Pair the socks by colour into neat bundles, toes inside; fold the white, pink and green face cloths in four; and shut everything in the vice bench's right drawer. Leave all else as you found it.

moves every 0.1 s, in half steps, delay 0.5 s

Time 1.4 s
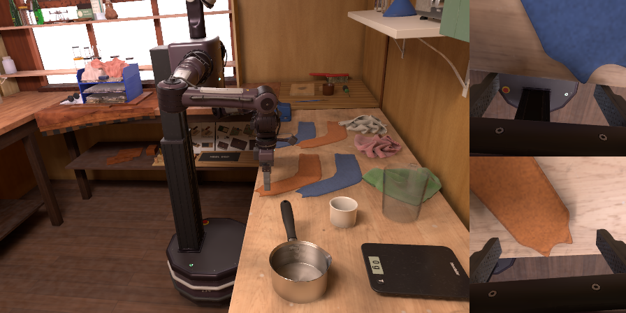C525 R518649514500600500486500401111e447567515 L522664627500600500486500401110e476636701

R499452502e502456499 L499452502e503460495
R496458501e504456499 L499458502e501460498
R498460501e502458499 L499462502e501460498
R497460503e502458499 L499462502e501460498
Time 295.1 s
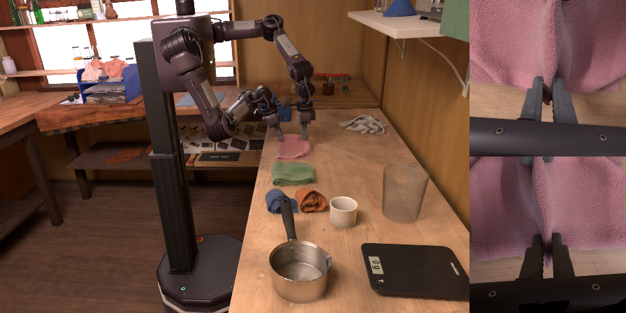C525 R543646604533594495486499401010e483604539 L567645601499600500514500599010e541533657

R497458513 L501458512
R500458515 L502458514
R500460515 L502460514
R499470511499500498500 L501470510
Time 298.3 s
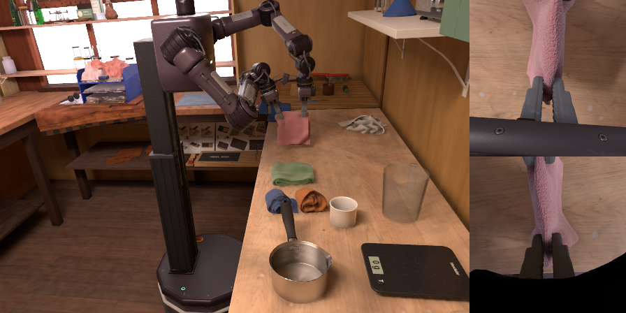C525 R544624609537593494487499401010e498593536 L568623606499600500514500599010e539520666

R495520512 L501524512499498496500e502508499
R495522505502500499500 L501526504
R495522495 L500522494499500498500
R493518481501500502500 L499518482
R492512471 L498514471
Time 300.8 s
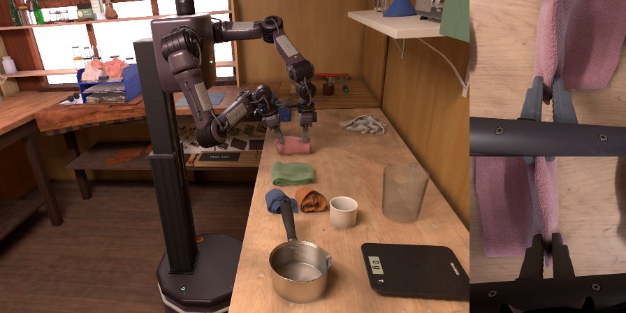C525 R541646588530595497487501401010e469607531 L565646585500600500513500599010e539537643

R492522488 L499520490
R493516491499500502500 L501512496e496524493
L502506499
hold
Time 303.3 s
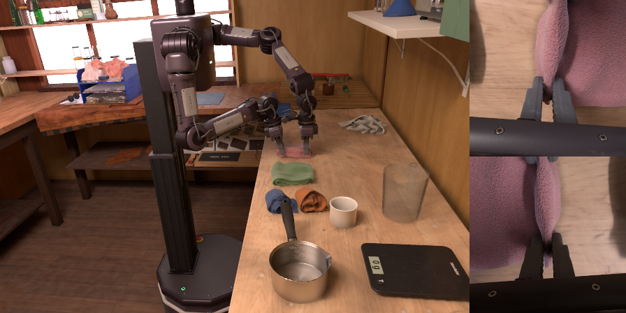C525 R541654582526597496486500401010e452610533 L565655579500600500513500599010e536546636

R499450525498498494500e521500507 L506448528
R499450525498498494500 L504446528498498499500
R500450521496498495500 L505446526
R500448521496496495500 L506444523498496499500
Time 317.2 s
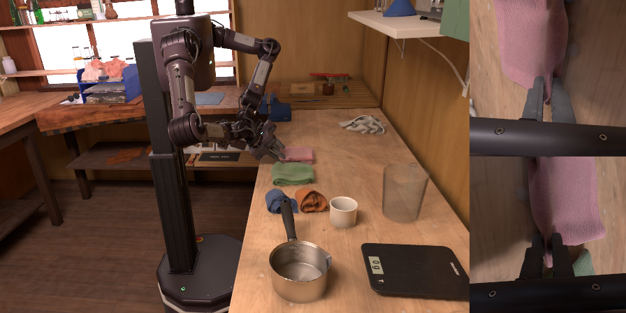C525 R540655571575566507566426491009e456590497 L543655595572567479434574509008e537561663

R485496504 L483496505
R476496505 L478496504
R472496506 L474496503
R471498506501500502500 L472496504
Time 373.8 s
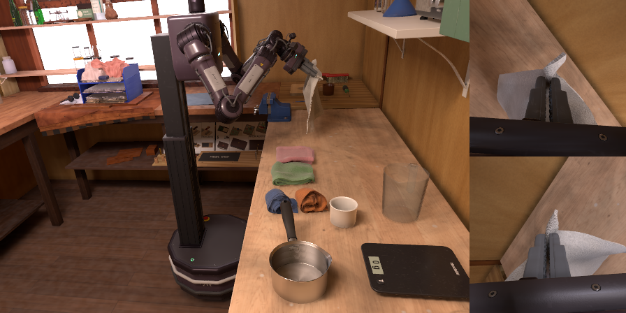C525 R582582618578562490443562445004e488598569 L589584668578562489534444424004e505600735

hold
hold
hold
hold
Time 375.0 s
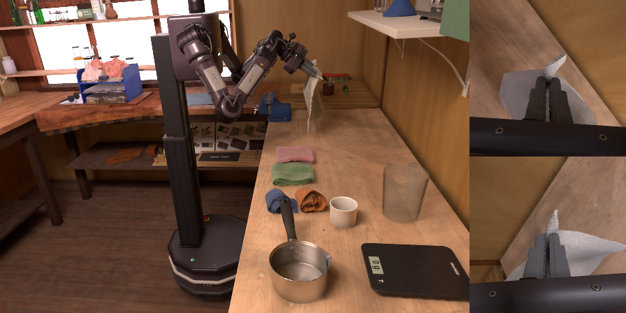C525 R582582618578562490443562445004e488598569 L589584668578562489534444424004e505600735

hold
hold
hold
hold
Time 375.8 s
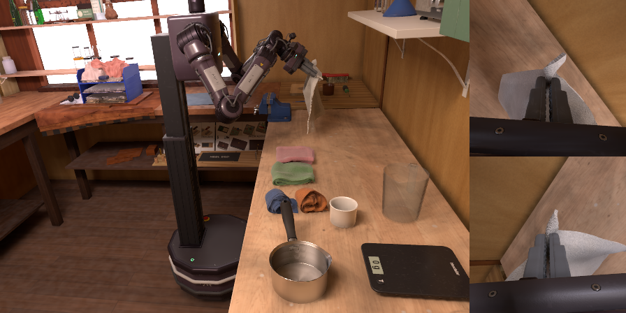C525 R582582618578562490443562445004e488598569 L589584668578562489534444424004e505600735

hold
hold
hold
hold
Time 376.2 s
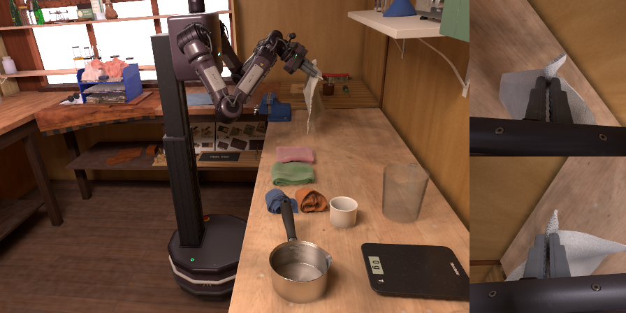C525 R582582618578562490443562445004e488598569 L589584668578562489534444424004e505600735

R504498499 L504498499
R514498498 L514498498
R530502496 L529500498
R542504494499500498500 L540502495
R545510496 L544506494501500498500
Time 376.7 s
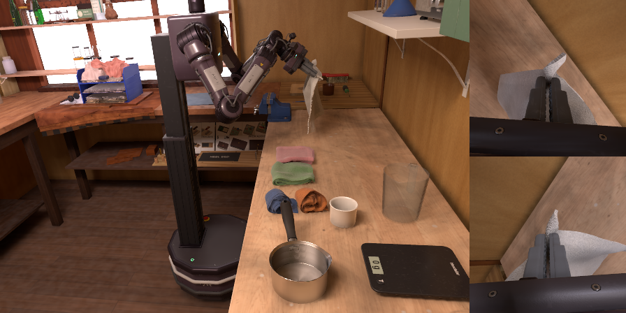C525 R582582618578562490443562445004e488598569 L589584668578562489534444424004e505600735

R538520495 L538512495
R516532498 L515526500500500500500
R492540502501500502500 L492538502
R476542503501500504500 L476542503501500502500
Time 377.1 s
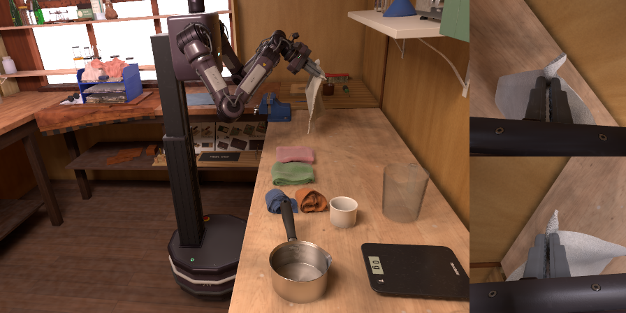C525 R587583617578562489443562446004e489598571 L594584667578562489534445424004e505601732

R468538505501500504500 L468538503501500504500
R462532506501500504500 L462532505501500504500
R456528506502500506500 L456528506502500506500
R454524505502500506500 L454524507502500506500
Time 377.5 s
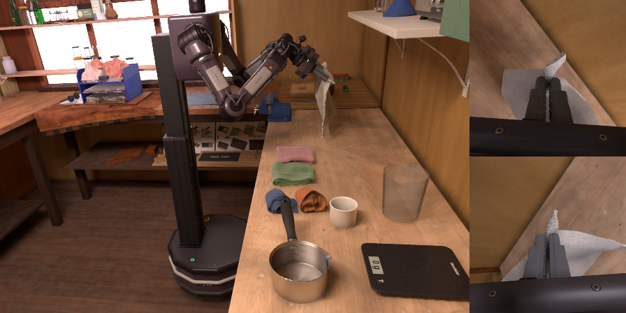C525 R594589617578562489444562445004e491598571 L601589667578562490534445424004e506602727

R452522507502500506500 L452522505500500506500
R452524505 L452524505500500506500
R454526505499500504500 L454526505502500506500
R455526504500500506500 L456526506
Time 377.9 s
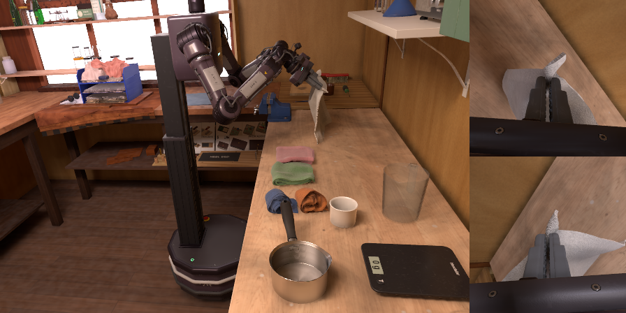C525 R586598618575565490441560446004e484599566 L593598668576565490536446424004e500602735

R454526507502500506500 L454526507501500504500
R455526509501500504500 L454526507502500506500
R454526507501500504500 L454526505502500506500
R454526505502500506500 L454524505501500504500
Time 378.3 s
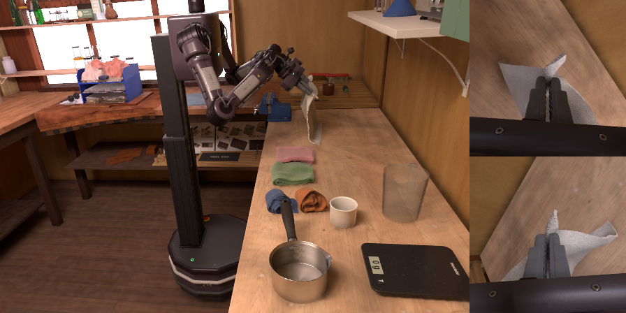C525 R576604619573567490439558446004e479597560 L582603669573568490538448424004e496600742

R454526507502500506500e489490484 L454526505502500506500
R454526507500500506500e493488483 L454526505500500506500
R456526506500500506500e494488485 L454526505500500506500
R454526507502500508500e492490488 L454526505502500508500
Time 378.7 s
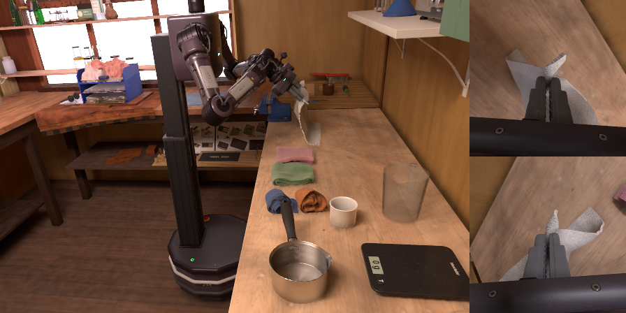C525 R566610620571570491437556446004e476593554 L573610671570570491540450423004e495595752

R452528507500500508500e493492490 L454528505502500508500
R452528507500500508500e492494492 L452526505502500508500
R454526505500500508500e490496493 L452526505503502510500
R454528507503500510500 L451528503501500510500
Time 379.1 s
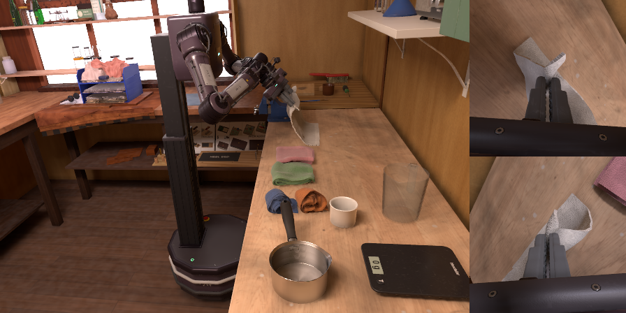C525 R556616622567573491435554446004e475590549 L563616672567573491542452423004e496589759

R452530507503500510500 L451528503501500510500
R452528507501500512500 L454526505501500510500
R456526506501500510500 L454528505501500512500
R464520506500502508500 L464520504503500510500
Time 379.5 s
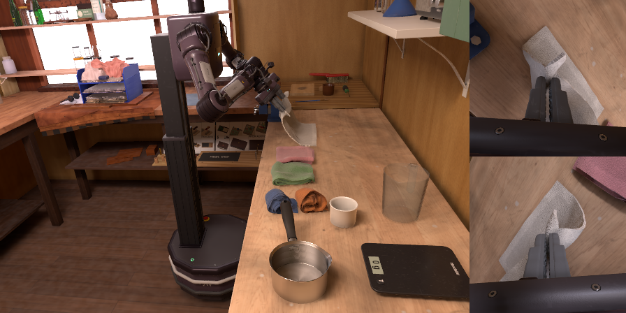C525 R547622623563577492432550447004e474587546 L553622673563578492545456422004e498584764

R478512502500500506500 L475512501502500506500
R488506501501500504500
hold
L496500499
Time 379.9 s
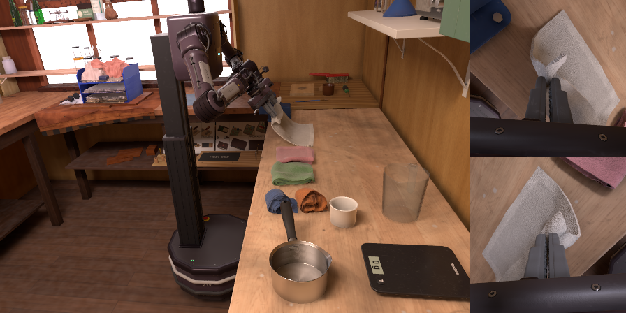C525 R538627624557582493428545447003e471587545 L545627674557582492548459422004e497582765

hold
hold
hold
hold
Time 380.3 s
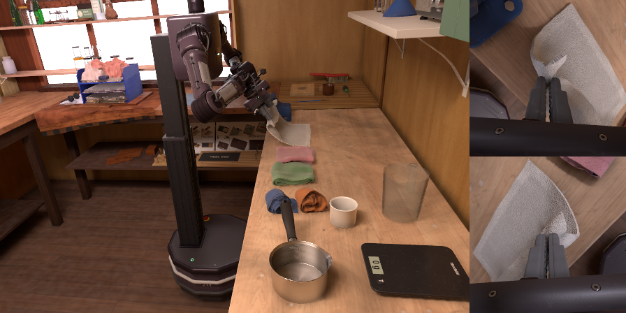C525 R534630625554584493426543448003e470587545 L541630675554584493549462422004e496582766

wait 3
R502502499 L501500498
R508504498 L507502496501500502500
R518506497499498502500 L519506495
R526508497499498504500 L532512495501500504500
R529510494500498506500 L536512496502500506500
R531510491500498506500 L535514498502498506500
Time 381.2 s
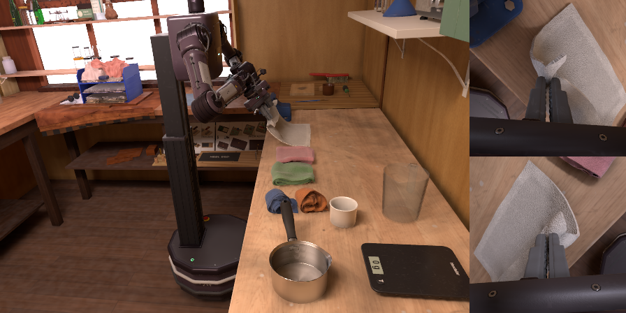C525 R534630624554584493426543448003e470587545 L541630675554584493549462422004e497581766

R531512491500498506500 L537514498502498506500
R533514493500500506500 L537516498500500508500
R533516493500500508500 L534516497501500510500
R533516491501498510500 L532516497503498510500
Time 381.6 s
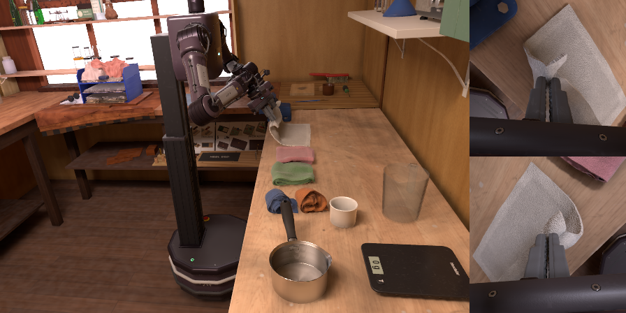C525 R538631624552585493426541447003e465592549 L546631674552585493550463422004e488591761

R531518491501498510500 L534516497502500508500
R531518493499500511500 L532518497501500510500
R531518493499500511500 L530520496501500510500
R531520491501498510500 L530520496503502510500
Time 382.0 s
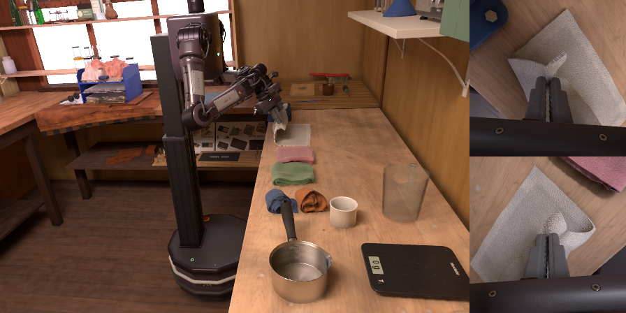C525 R547635622547588494424536446003e457604565 L555636673546589494553467422004e474605742

R529522492501498510500 L530522496503502510500
R527524494501500510500 L528524496501500512500
R527524494501500510500 L526524497501500512500
R526524495501498510500 L524524497503502510500
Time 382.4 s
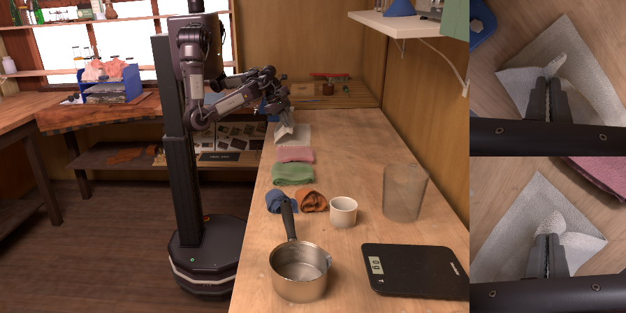C525 R554639620539592494422530445003e458609579 L563640672539592495556472422004e475609729

R517518495500498508500 L518518497502502508500
R508510498501500504500 L510510497
R502504499501500502500 L502502499501500502500
hold
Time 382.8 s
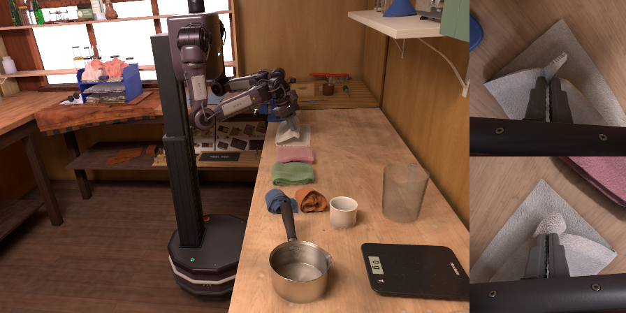C525 R561645618531595496420524445003e462611589 L570645671531595496557478421004e478611718

hold
hold
R498498501
hold
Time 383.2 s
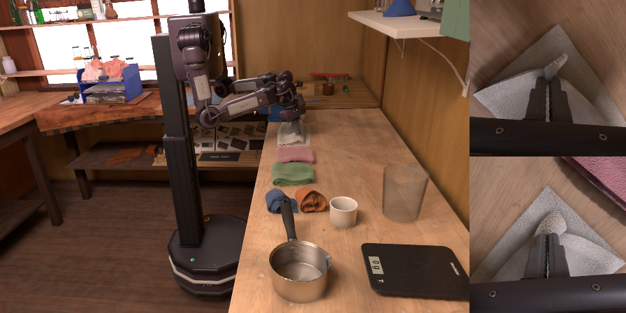C525 R565649618526596497419520444003e465611592 L573649671526597496557482420004e481611715

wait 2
R499502498501500502500 L501502502501500502500
R501506498501500504500 L502506501501500504500
R505512496500500508500 L508512500502502508500
R507516494499500513500 L512516499503502512500
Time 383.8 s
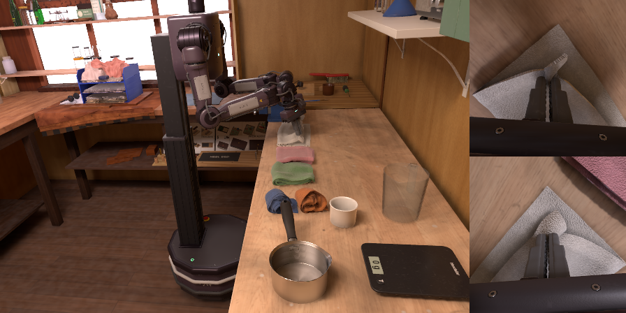C525 R565649618526597497419520444003e465611593 L573649671525597496557482420004e481611714

R506518492502500514500 L514518498502502514500
R507518494502500514500 L514516498502502514500
R507518494501500512500 L512516497503504512500
R507516494501500512500 L510516499503502512500
R503512497501500510500 L506512500501500510500
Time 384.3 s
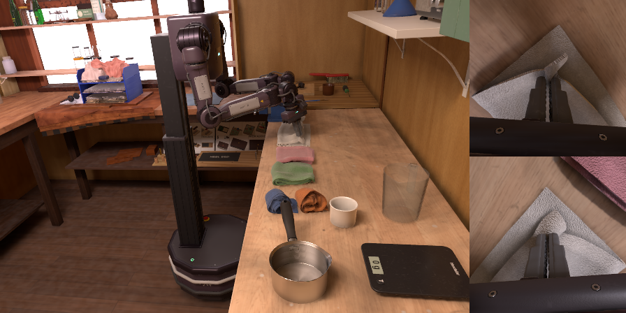C525 R566651617521598497419516444003e468611596 L575651671521598497557486419004e485611711

R501506498502502506500 L504506499
R498502499 L500502500501502502500
R496500501500500500500
hold
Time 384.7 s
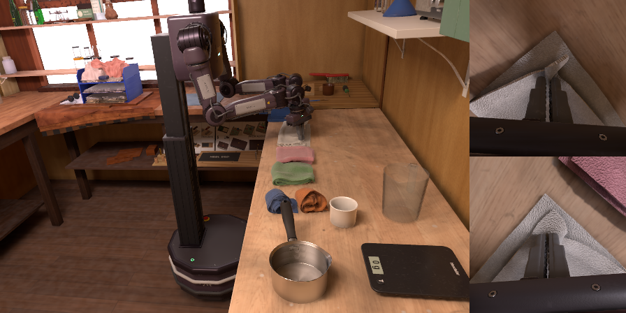C525 R568655615511599498417508445003e474610600 L578656670511599499557493418004e491609706

hold
hold
hold
L498498501
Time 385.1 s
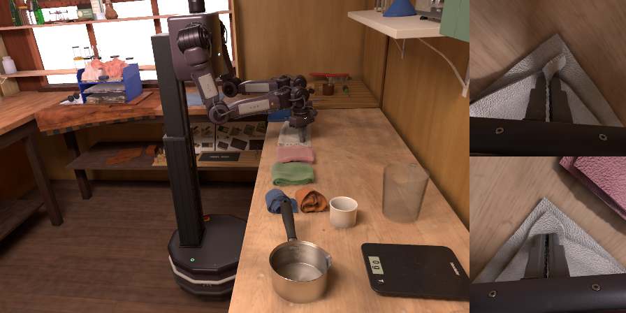C525 R569657615507600500417506445003e475610601 L579657670507600499556495417004e492609705

hold
R500500500
L501498502
R498498501
R498498501
R498498501500500500510 L498500499502500499509
R498498499500500500504 L496500499
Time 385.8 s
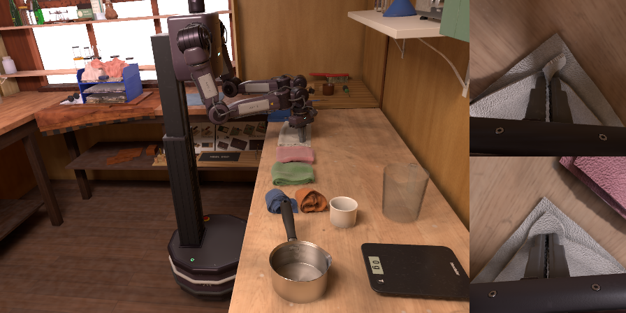C525 R569657615507600499417506445003e475610601 L579657670507600499556495417004e492609705

R498498499498500501509 L496500499500500500510
L496500501500500500507
R498500499500500500500
hold
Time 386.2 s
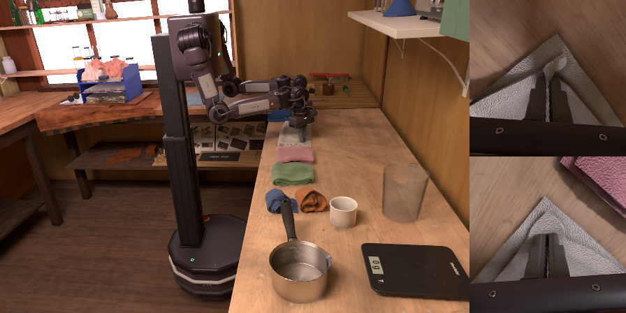C525 R569657615507600499417506445003e475610601 L580657670507600499556495417004e492609705

L498498501
hold
hold
hold
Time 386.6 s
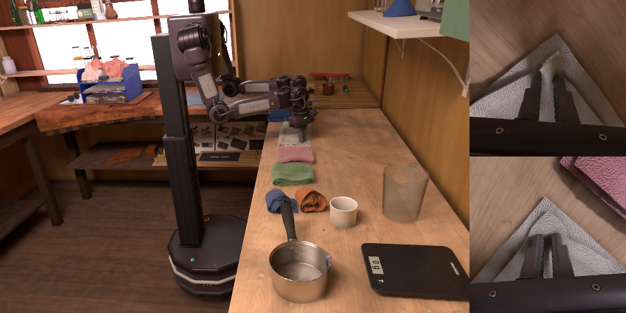C525 R569657615507600499417505445012e476610600 L579657670507600500556496417014e492609705

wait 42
R498498501500500500509 L498498501500500500509
R498498499
hold
L498500501
hold
hold
hold
hold
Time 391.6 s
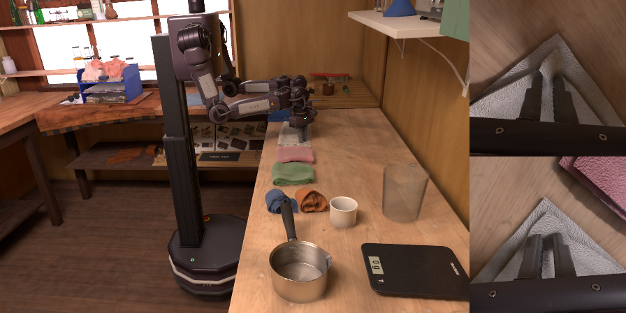C525 R569657615507600499417505445012e475610600 L579657670507600500556496417013e492609705

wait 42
R498500501500500500509 L498498501500500500508
hold
R498498499
hold
hold
hold
R498500501500500500509 L498500501500500500509
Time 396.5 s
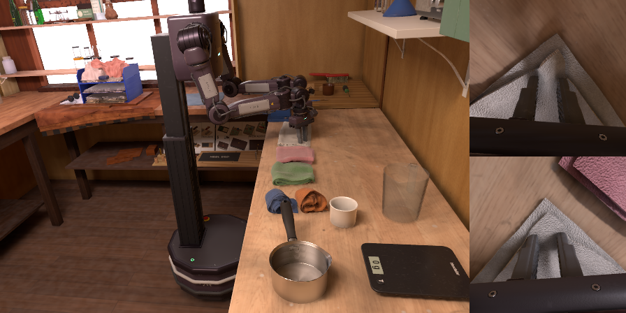C525 R569657615507600499417505445026e475610600 L579657670507600500556496417021e492609705

hold
R498498501500500500509 L499498502499500498509
hold
R498498499499500498505 L496498501500500500506
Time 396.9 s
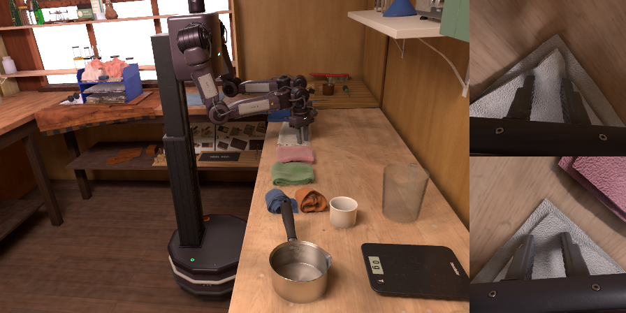C525 R569657614507600499417505445030e475610600 L579657670507600500556496417029e492609705

R496492501499498498500 L496492499500498500500
R495484504499496496500 L495484497499496498500
R493476506499496496500 L493476498499496498500
R491472507498494494503 L493470498499494498500
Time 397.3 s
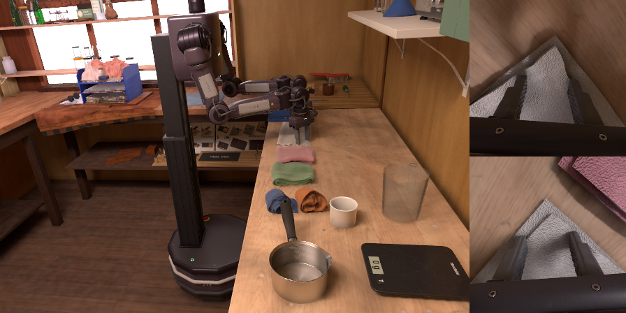C525 R569657614507600499417505445048e475610600 L579657670507600499556495417047e492609705

R493468506498494494500 L493468496499494496500
R493470506498494494500 L492470494499494496503
R495478505499496496500 L495478495
R495486504499498498500 L498486499499498498500
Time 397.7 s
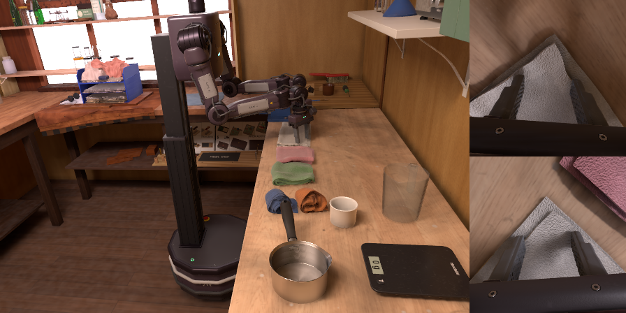C525 R568654615509600499418507443053e474610600 L579654670508600499558495419053e492609706

L498494501500498500500
hold
hold
R500498500499494498500 L494498500500502500500
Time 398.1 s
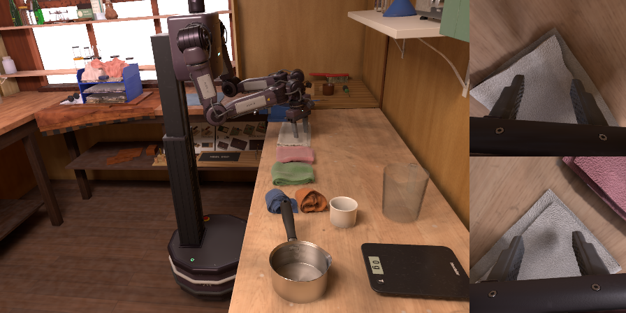C525 R567648616513599498421509440056e472610599 L578648669510599499561493421056e492609708

R502498499497488497500 L492498500502504499500
R502498499495478495500 L488498501504506499500
R504498501495470495503 L484496502504508499500
R506500500495466495500 L482496503504508499500
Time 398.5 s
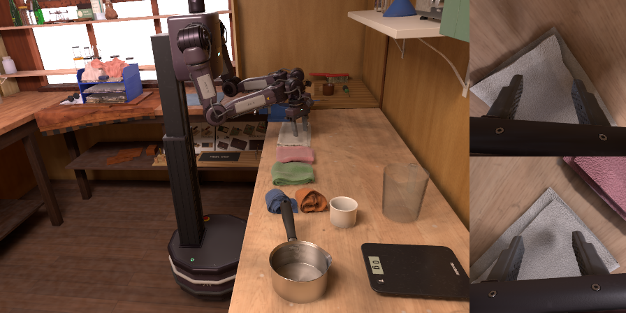C525 R567647617513599498421509439056e472610599 L578648669510599499562493422056e492609708

R506500500494464493500 L482498503504510501503
R504500501496464493500 L484498502506510500500
R506498500496466495500 L484498500506510498500
R507498502496466495500 L482496503504510499500
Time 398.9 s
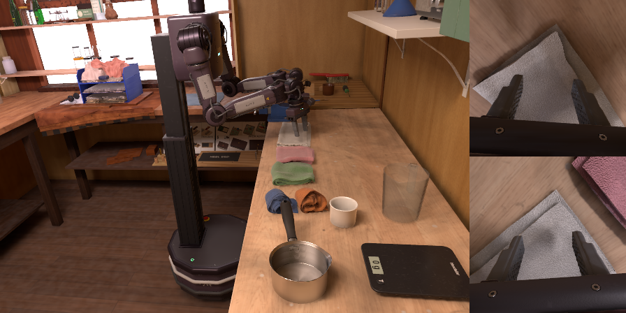C525 R568647617517599497432509427056e472610598 L575647669511599501558494419056e491609710

R505498503496464495500 L482496503504510499500
R503498503496464495500 L484498500503510497500
R505498503498464494500 L486498502503512497500
R505498503499464496500 L486498502503512497500
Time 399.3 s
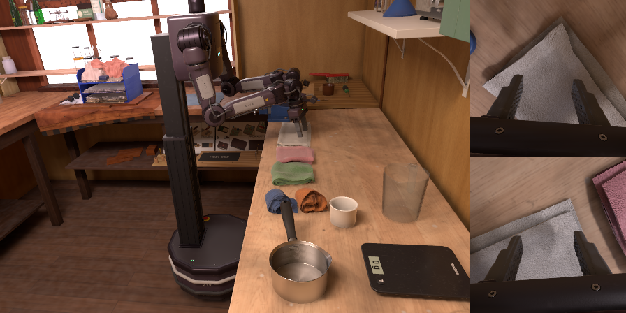C525 R570647617522598499455509411059e471611598 L572647669511599504552498415059e490610713

R503500503498464499500 L484498500503510497500
R503500503498464499500 L484500502503510497500
R503498503498464499500 L486500502503512495500
R504498505496464499500 L485498500501514496500
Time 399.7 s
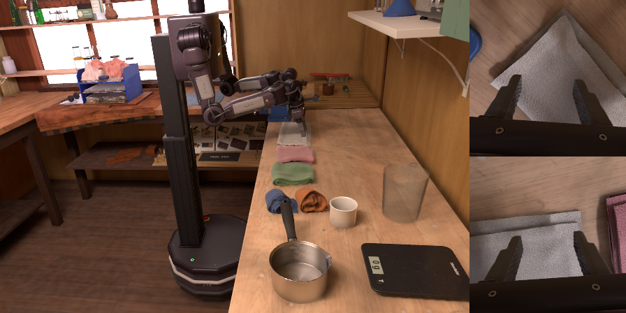C525 R571647617526597503482508402059e470611600 L569647670513599506545499411059e488610716

R502498506494464500500 L485498500501512496500
R502498506492464500500 L487498497502512493500
R504500505491464498500 L486500496502514493500
R504502505489466497500 L486500494502514493500
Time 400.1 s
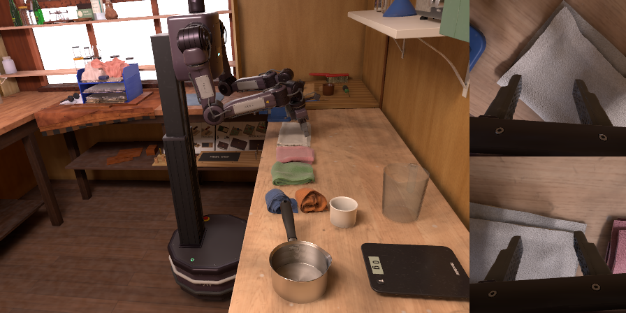C525 R572648618525597508506507400059e471610604 L566647670516598507538500408059e487610719

R502500506489466497500 L486500494502514493500
R502500506489466497500 L488500493500514494500
R502500508489466497500 L487500491501514496500
R503500510488466495500e520494482 L485500490501512496500
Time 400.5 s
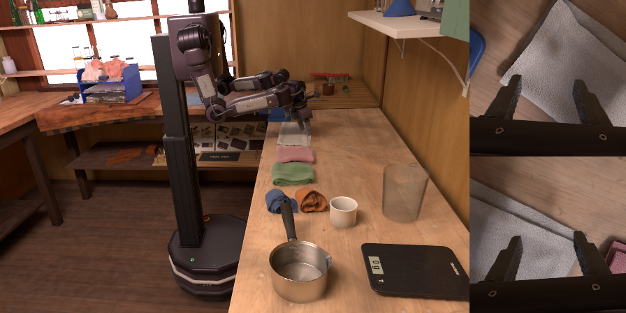C525 R573648619523597510537501407059e475609606 L563647670522597506527500404059e483610723

R503500510490466494500e519494480 L487500489500512494500
R502500508490466494500e514496484 L487500491500512494500
R501500510492466494500e511498489 L489498491501512496500
R498500509493466496500e512496492 L489500491501512496500
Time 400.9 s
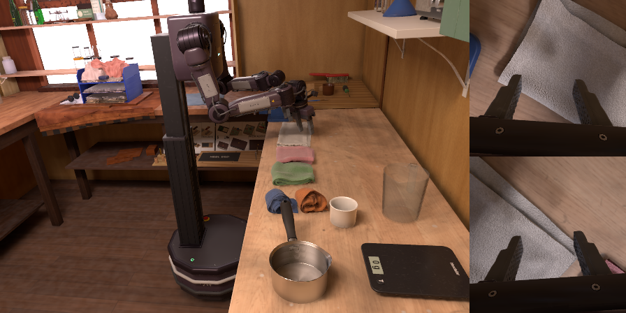C525 R574648621523597507560492420059e477609604 L561647668527596505516500401059e482609727

R500500508493468498500 L491500490501510496500
R500500506498480499500
hold
hold
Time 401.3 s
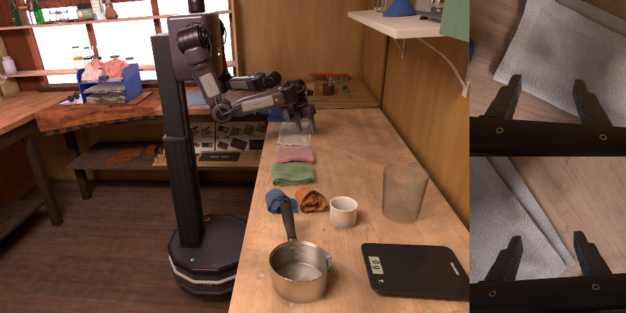C525 R575648623525597506578483440059e480608600 L558647666531595502507500400059e481609730

R498498501500500500500 L496498499
R498498501500498500500
R499498504498484499500 L495500497498504501500
R498498509494470500500 L493500491498508501500
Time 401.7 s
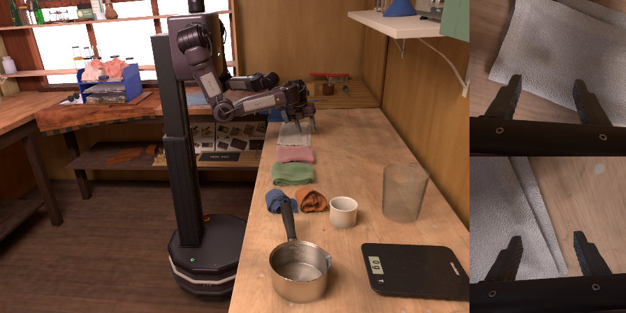C525 R576649624525596507586481453059e481608599 L557647665533594501503500400059e481608732

R499500511494466502500 L491500490500508500500
R499500511495466504500 L491500490500508500500
R499500511493466504500 L491500490500506500500
R499498511492466502500 L491500490500506500500
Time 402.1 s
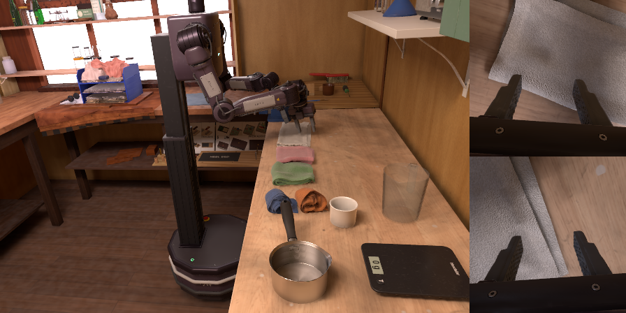C525 R576649625525596508589480458059e482608600 L557647664533595500502500400059e480608731

R499498511492466502500 L493500491500506500500
R499500511490466503500e517492510 L493500490500506500500
R499500511490466501500e514492506 L493500490500506500500
R497500511490468501500e514492504 L493500490500506500500
